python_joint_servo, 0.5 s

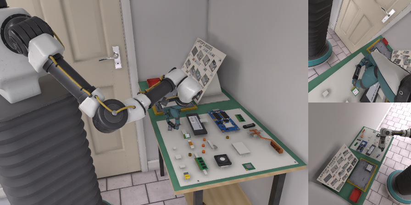R joints 14 38 87 74 -93 -74, 419 -364 66, 0 0 -100, 23 97 0, 34, tips 15 13 124, 15 79 125, 7 45 62, -10 43 56, -22 42 51. Torso joints 436. Base. Camera -252 -979 642, 61 65 -46, 70 -71 -7
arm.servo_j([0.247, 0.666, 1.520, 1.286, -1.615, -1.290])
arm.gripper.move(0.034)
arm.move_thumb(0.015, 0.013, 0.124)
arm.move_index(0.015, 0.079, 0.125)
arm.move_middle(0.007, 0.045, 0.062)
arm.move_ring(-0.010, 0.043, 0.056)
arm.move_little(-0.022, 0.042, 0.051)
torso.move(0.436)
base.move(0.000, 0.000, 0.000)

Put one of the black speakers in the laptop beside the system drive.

arm.servo_j([0.400, 0.276, 1.507, 0.851, -1.604, -1.037])
arm.gripper.move(0.019)
arm.move_thumb(0.015, 0.029, 0.122)
arm.move_index(0.016, 0.063, 0.123)
arm.move_middle(0.007, 0.044, 0.063)
arm.move_little(-0.021, 0.041, 0.051)
